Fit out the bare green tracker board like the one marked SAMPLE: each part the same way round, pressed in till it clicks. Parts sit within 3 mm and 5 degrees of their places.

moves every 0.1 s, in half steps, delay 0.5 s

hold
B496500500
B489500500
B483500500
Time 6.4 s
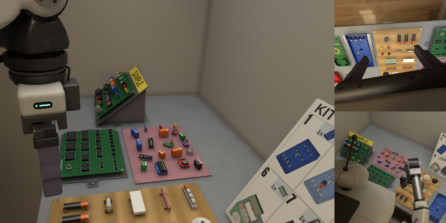C524 R460562330500600500459500591110e403527263

B487500500
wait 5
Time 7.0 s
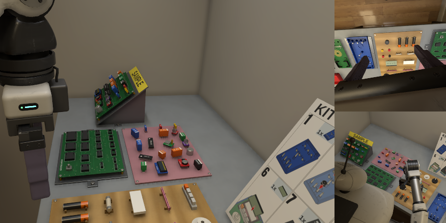C524 R455562328500600500459500591110e398527261

hold
R506506516500512500500
R513514536500528500500
R523526568500552500500
R534536595500574500500e579452544
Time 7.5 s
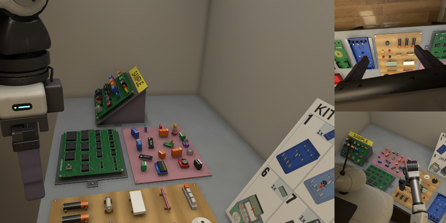C524 R455562328500600500459500591110e398527261

R538540610500586500500e607472554
R541542615500590500500e625500559
R542544616500590500500e629518565
R542544616501590498500e625530574
R542544617501592498500e609516585
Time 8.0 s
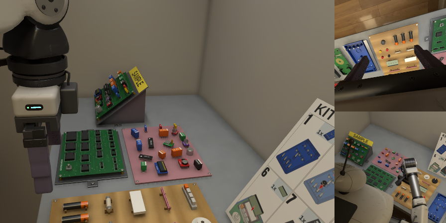C524 R460567340500600500491500600110e408520267

R542544617501592498500e603524591
R540542612501588498500e587516593
R537540602503578499500
R528528577501560498500
R518518549500538500500
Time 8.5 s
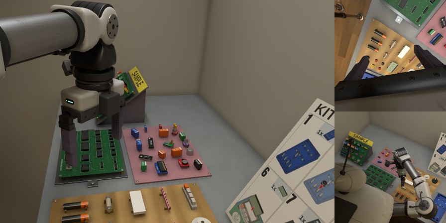C524 R471578369500600499565501576110e440522285

R508508523500518500500
R503502508503506499500
hold
hold
hold
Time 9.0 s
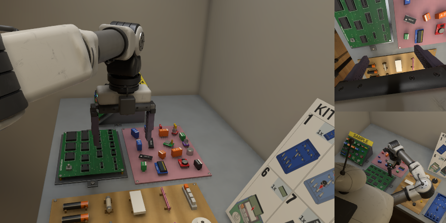C524 R479586391500600499597501526110e455523304

R520508504
R544518508500500500460
R583536515500500500460
R606552521500500500460
R594566518
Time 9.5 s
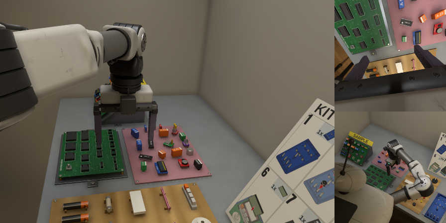C524 R479587392500600500597500523110e456523305

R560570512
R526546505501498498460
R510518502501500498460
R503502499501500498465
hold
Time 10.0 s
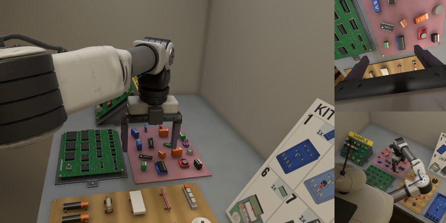C524 R498597396499600500597501523097e462531313

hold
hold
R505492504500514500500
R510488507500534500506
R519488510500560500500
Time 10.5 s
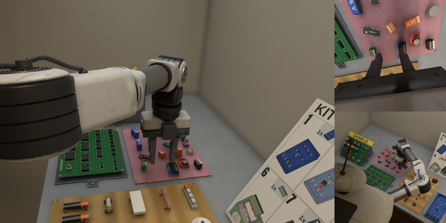C524 R502603396500600501597500524034e464534315

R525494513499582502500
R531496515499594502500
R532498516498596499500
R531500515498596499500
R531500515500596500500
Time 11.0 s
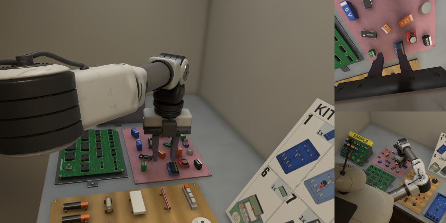C524 R504601397500600501600500502034e464533316

R531502513500596500500
R531504515500592500500
R523510512498570499500
R514512508501544498500
R506510502501520498500
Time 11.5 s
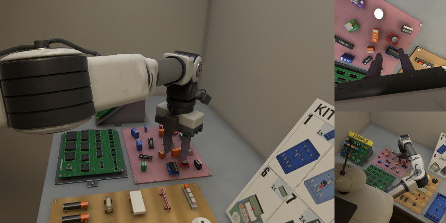C524 R512600401500600500568500426040e466531324

hold
R500500500
R500500500500500500500
hold
R500500500
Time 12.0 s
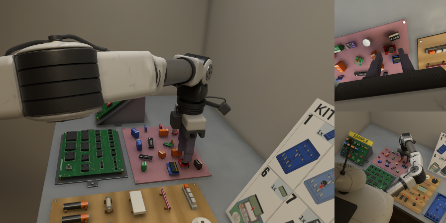C524 R517602403500600501521501402040e467531329

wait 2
R497510501
R497520501
R497526501
R499524502
R499518502
R500510500
hold
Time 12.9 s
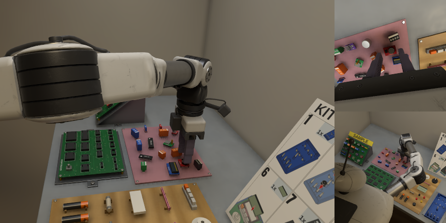C524 R517604404500600501521501402040e467531329

hold
R500500500500500500461
hold
hold
hold
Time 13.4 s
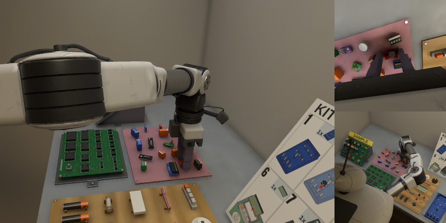C524 R517608404500600501521501402040e468533329

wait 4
R500484500
R500466500
R500454500
R498456499
R482470501
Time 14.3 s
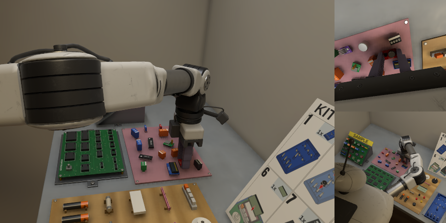C524 R517608404500600501521501402031e468533329

R456486506
R417494511
R386494513500498500500
R366498513e488490467
R366500513499498502500e494504474
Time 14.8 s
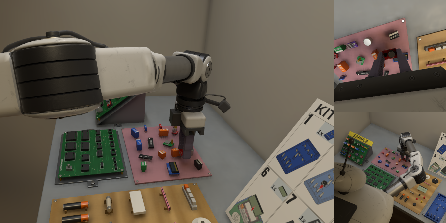C524 R515599404500600501521501402031e466528328

R366502515e496502483
R366500515499496502500e501512492
R366498515e504514500
R368500514
R366502515501498503500
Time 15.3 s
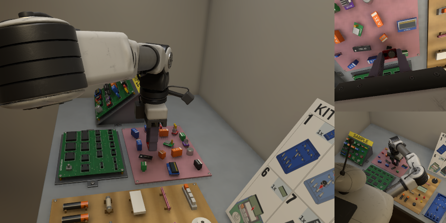C524 R488598407501600500522500402031e463524321

R370506515
R402514511499498502500
R440520507
R472520504
R491516501
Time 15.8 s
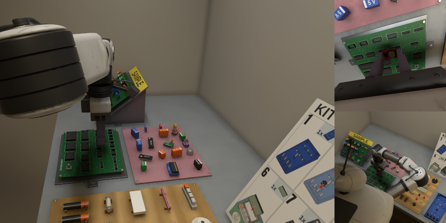C524 R454599411501600500524500403031e463524322

hold
R502504501
hold
hold
hold
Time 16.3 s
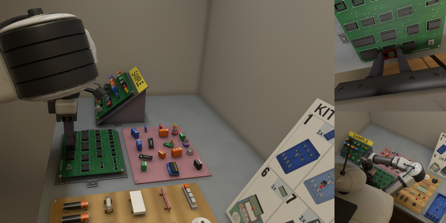C524 R439603413500600500525500403031e465523329

R499514502
R499528502
R499530502
R500528500
R500526500500500500500
R500522500
hold
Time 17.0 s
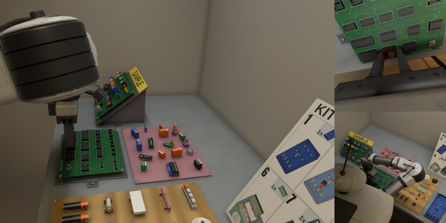C524 R439605413500600500525500403031e465524329

hold
R500514500
R500508500
R500502500
R500498500
hold
R500496500
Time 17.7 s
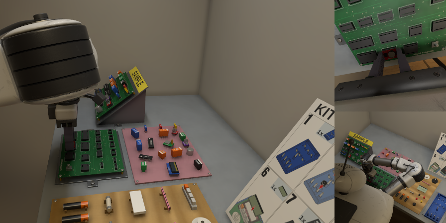C524 R439606413500600500525500403031e465525330

hold
hold
R500496500500500500510
R500496500500500500506
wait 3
R500500500
R500494500
R500480500
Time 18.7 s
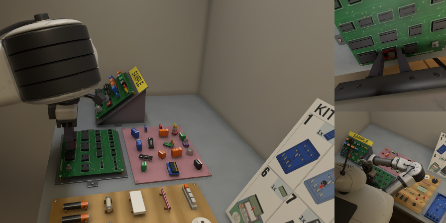C524 R439606413500600500525500403031e465525330

R512474498500494500500
R528480495500484500500
R558490485500466500496
R589496479500444500500
R613498474500432500500
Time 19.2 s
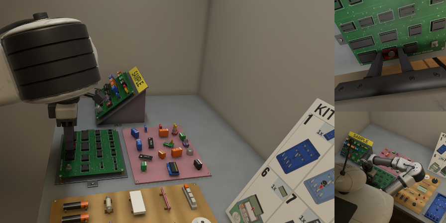C524 R439604413500600500525500403037e465523329

R622500473500426500500
R623500471500426500500
R620500473500426500500
R620500473501426498500
R620502473501426498500
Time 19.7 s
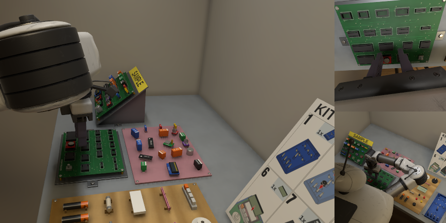C524 R453600410500600500552500415037e464527320

R622502473501426498500
R620504473501426498500
R603506478501436498500
R572512485500454500500
R538512492500474500500
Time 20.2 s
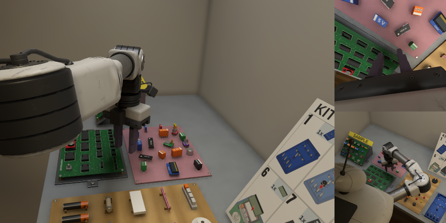C524 R484600402500600500593500463033e464535314

R514506497
hold
hold
hold
hold
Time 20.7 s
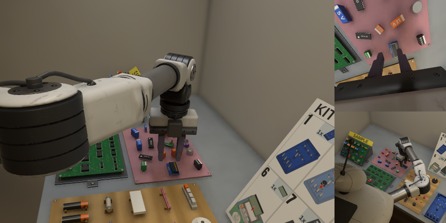C524 R509602396499600500599501514033e466541317

R500510500
R500520500
R499528502
R499526502
R500520500
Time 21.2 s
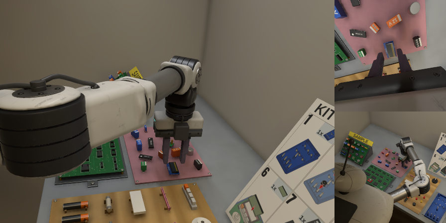C524 R509602396499600500599500516033e466540317

R500510500
R500504500
hold
R500500500499498497467
hold
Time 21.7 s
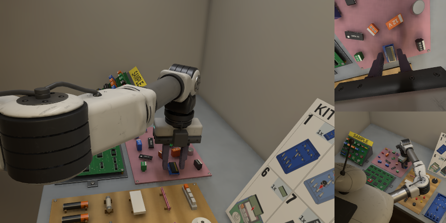C524 R509608396499600500599500516033e466543317

R500500500500500500500
hold
R500500500
hold
hold
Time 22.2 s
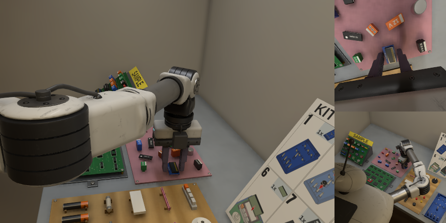C524 R509608396501600500599499517033e466543317

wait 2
R497494501
R480472507
R458450517500498500500
R421452532
R392470541500496500500e498482504
R375488549500496500500
R372496550500496500500
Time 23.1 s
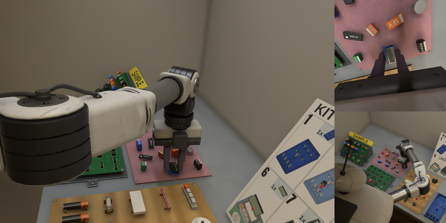C524 R509607396500600500599500516025e466542317

R372500550499496502500
R372500550499496502500
R372500550500496500500
R372500550500496500500
R374502551500494500500
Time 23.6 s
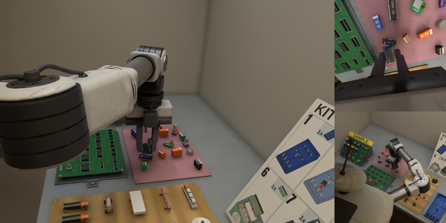C524 R485599406501600500598499519025e465537319

R380506547
R409512535
R443516522501498503500
R475518513
R490516509
